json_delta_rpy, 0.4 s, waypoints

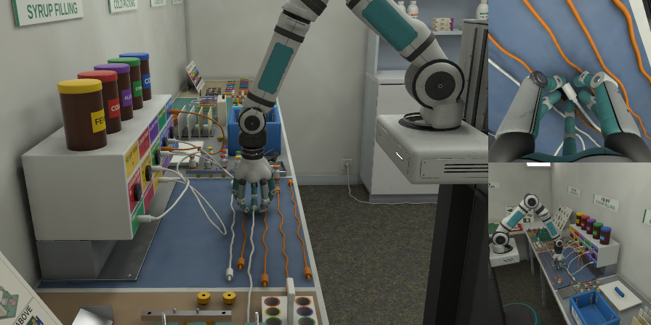R 499 -47 816, -1 -4 -100, 4 100 -4, 32, tips 0 -24 147, 23 -7 147, 14 19 147, -14 20 147, -23 -7 147. Base. Camera 496 1192 1375, 2 -94 -33, -100 -2 -2

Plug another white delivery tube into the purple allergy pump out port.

{"arm": {"position": {"x": -0.5, "y": -1.8, "z": -1.8}, "rotation": {"roll": -0.8, "pitch": 0.0, "yaw": 0.0}, "grip": 0.15, "thumb": {"thumb_x": 0.0, "thumb_y": 3.0, "thumb_z": -1.0}, "index": {"index_x": -4.0, "index_y": 1.0, "index_z": -2.0}, "middle": {"middle_x": -3.0, "middle_y": -4.0, "middle_z": -2.0}, "ring": {"ring_x": 3.0, "ring_y": -4.0, "ring_z": -2.0}, "little": {"little_x": 4.0, "little_y": 1.0, "little_z": -2.0}}, "base": {"forward": 0.2, "left": 0.0, "turn_left": 0.0}}
